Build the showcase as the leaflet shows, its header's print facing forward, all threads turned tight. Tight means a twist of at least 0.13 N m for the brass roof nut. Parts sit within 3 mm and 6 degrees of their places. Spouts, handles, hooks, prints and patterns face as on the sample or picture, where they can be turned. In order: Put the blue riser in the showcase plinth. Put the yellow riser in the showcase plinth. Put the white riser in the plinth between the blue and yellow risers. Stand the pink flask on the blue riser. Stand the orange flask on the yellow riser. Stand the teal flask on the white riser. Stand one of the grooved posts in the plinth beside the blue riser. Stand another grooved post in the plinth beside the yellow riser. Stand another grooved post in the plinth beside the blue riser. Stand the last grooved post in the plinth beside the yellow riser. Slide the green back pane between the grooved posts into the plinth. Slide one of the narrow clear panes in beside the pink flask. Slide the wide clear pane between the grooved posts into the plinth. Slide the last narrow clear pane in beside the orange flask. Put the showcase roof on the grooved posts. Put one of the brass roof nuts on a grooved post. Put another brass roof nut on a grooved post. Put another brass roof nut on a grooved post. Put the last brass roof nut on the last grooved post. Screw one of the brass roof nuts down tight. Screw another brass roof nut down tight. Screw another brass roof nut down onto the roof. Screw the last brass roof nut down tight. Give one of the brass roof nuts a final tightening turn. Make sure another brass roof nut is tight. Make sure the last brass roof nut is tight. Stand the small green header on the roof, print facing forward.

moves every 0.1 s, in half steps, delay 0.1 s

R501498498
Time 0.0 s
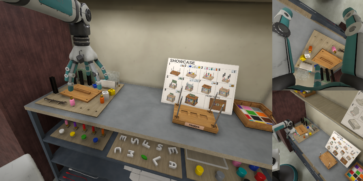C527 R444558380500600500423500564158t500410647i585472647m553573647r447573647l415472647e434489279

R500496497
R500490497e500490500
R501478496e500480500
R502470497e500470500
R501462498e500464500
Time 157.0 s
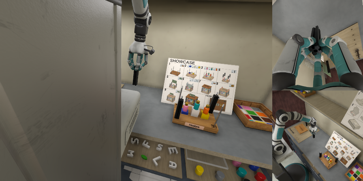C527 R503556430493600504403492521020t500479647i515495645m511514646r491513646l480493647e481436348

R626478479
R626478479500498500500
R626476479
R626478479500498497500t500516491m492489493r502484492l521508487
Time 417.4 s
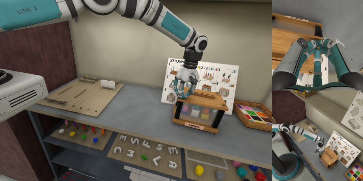C527 R560578390500600500461500592008t500489646i512496646m507511646r492510645l489496645e469483356

R497498500502606501500t500506497i492503495r505494496l507503496
R498498499500604500500t500505497m495493495r505495496
R497498500500604500500l506502496
R497498500500604500500t500504497i493502496m496494496r504496497l505501497
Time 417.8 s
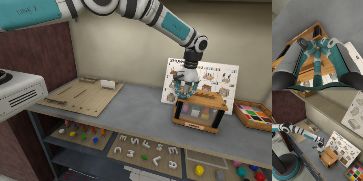C527 R560578390500600500528500596009t500489646i512496646m508511646r492510645l489496645e469484356

R498498499500604500500t500506497i492503495m495493495r505494496l507502496
R498498499501606498500t500507496i490504494m494491494r506493495l509502495
R497498498501606498500t500508496i489505494m493491494r507492494l510503494
R498498499500604500500
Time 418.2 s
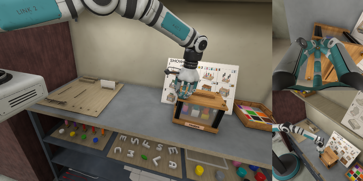C527 R560578390500600500588500548009t500488646i512496646m508511646r492510645l488496645e469484356

R498498499500604500500
R498498499500604500500
R498498499501604498500t500507496i491505494m494492494r506493495l509502495
R497498498501606498500
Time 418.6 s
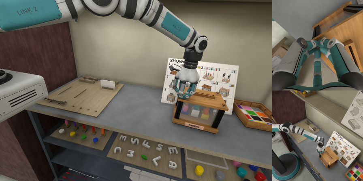C527 R560578390499600500593501463009t500489646i511496646m508511646r492510645l488496645e469484356

R497498498500606500500t500506497i492505495m494493495l508501496
R498498496500604500500
R497498498500604500500
R497498498500604500500
